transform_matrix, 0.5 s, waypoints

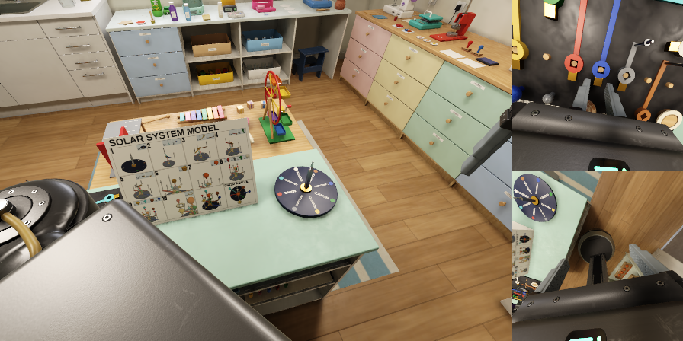R 441 -120 471, 0 0 -100, 0 -100 0, 110. L -67 730 43, 10 13 -99, 77 -63 0, 27. Base. Head 36 48. Camera 114 46 684, 54 39 -74, 59 -81 0
right matrix: 1.000 0.000 0.001 0.441 0.000 -1.000 0.000 -0.120 0.001 0.000 -1.000 0.471; gripper: 0.110
left matrix: 0.626 0.773 0.105 -0.067 0.761 -0.635 0.132 0.730 0.169 -0.003 -0.986 0.043; gripper: 0.027
base: 0.000 0.000 0.000
head: 0.629 0.839

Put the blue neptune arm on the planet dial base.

left matrix: 0.626 0.772 0.105 -0.066 0.761 -0.635 0.132 0.731 0.169 -0.003 -0.986 0.024
